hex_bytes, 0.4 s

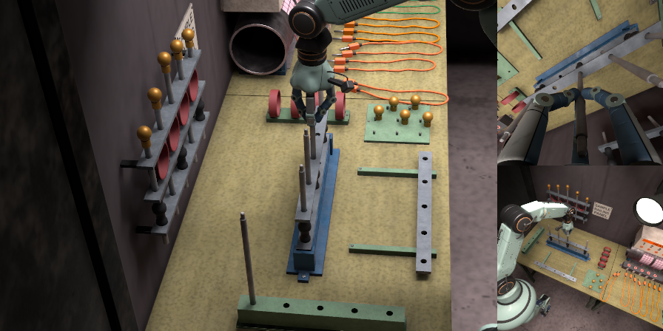R 53 1056 1465, -2 100 0, -94 -2 -34, 5, tips 0 -9 146, 9 6 146, -10 6 146. Base. Camera 1319, -5 63 78, 100 8 0

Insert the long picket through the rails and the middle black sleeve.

801805879800800800D7A800800800800800800800800800800800800
